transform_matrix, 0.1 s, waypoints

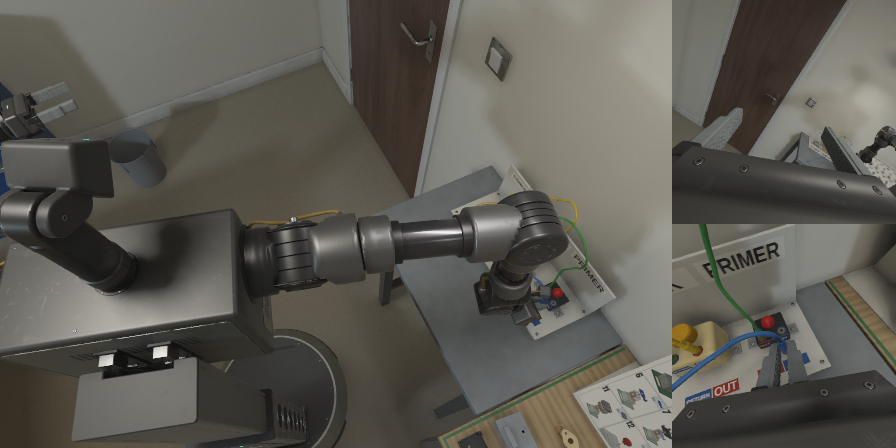R 38 -811 84, 1 -75 -66, -99 -8 7, 11. L 535 207 518, 46 -88 -8, -83 -46 31, 110. Base. Camera -223 -325 1186, 46 -1 -89, -14 -99 -7
right matrix: 0.104 -0.994 0.013 0.038 -0.656 -0.078 -0.750 -0.811 0.747 0.070 -0.661 0.084; gripper: 0.011
left matrix: 0.311 -0.832 0.460 0.535 0.073 -0.462 -0.884 0.207 0.948 0.308 -0.083 0.518; gripper: 0.110
base: 0.000 0.000 0.000

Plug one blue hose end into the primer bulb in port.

right matrix: 0.052 -0.998 0.037 0.044 -0.637 -0.062 -0.769 -0.817 0.769 0.016 -0.639 0.083; gripper: 0.000
left matrix: 0.311 -0.832 0.460 0.535 0.073 -0.462 -0.884 0.208 0.948 0.308 -0.083 0.518
base: 0.000 0.000 0.001
